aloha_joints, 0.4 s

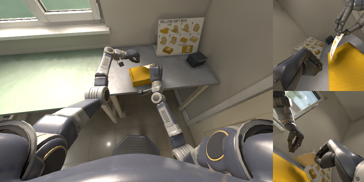R joints 33 2 -51 91 54 19 -61, 591 -108 168, 92 -3 -39, 39 11 91, 0, tips 15 39 124, 21 50 125, 4 51 124, -12 46 121, -28 49 109. L joints -6 58 7 29 59 -63 -81, 701 -12 124, 22 -45 -87, -38 78 -50, 0, tips 15 -41 124, 21 -51 126, 4 -49 125, -13 -51 121, -27 -53 109. Torso joints 578. Base. Head 0 58. Camera 103 0 645, 53 0 -85, 0 -100 0
[-0.096, 1.014, 0.129, 0.513, 1.035, -1.106, -1.418, 0.00, 0.015, -0.041, 0.124, 0.021, -0.051, 0.126, 0.004, -0.049, 0.125, -0.013, -0.051, 0.121, -0.027, -0.053, 0.109, 0.578, 0.037, -0.893, 1.584, 0.937, 0.338, -1.069, 0.00, 0.015, 0.039, 0.124, 0.021, 0.050, 0.125, 0.004, 0.051, 0.124, -0.012, 0.046, 0.121, -0.028, 0.049, 0.109, 0.578, 0.000, 0.000, 0.000, -0.001, 1.014]

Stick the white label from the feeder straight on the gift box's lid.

[-0.096, 1.013, 0.129, 0.516, 1.035, -1.107, -1.416, 0.00, 0.016, -0.044, 0.123, 0.020, -0.048, 0.125, 0.004, -0.049, 0.124, -0.013, -0.051, 0.122, -0.027, -0.053, 0.109, 0.509, 0.122, -0.930, 1.416, 0.987, 0.447, -1.040, 0.00, 0.016, 0.048, 0.121, 0.020, 0.045, 0.123, 0.004, 0.047, 0.123, -0.012, 0.046, 0.121, -0.028, 0.049, 0.109, 0.578, 0.000, 0.000, 0.000, -0.001, 1.014]
